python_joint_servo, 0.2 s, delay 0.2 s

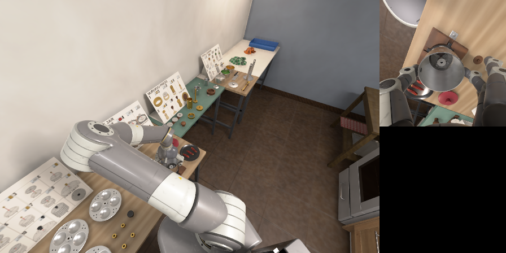R joints -49 60 -53 122 -88 -52 79, 497 20 116, 0 0 -100, 54 84 0, 89, tips 0 -60 176, 30 98 175, 0 52 178, -30 94 176. Torso joints 927. Base. Camera 11 121 976, 61 -30 -74, -44 -90 0
arm.servo_j([-0.847, 1.045, -0.919, 2.126, -1.543, -0.908, 1.376])
arm.gripper.move(0.089)
arm.move_thumb(0.000, -0.060, 0.176)
arm.move_index(0.030, 0.098, 0.175)
arm.move_middle(0.000, 0.052, 0.178)
arm.move_ring(-0.030, 0.094, 0.176)
torso.move(0.927)
base.move(0.000, 0.000, 0.000)

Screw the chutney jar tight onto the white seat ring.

arm.servo_j([-0.838, 1.047, -0.912, 2.120, -1.548, -0.901, 2.158])
arm.gripper.move(0.074)
arm.move_thumb(0.000, -0.044, 0.175)
arm.move_index(0.030, 0.098, 0.176)
arm.move_middle(0.000, 0.028, 0.175)
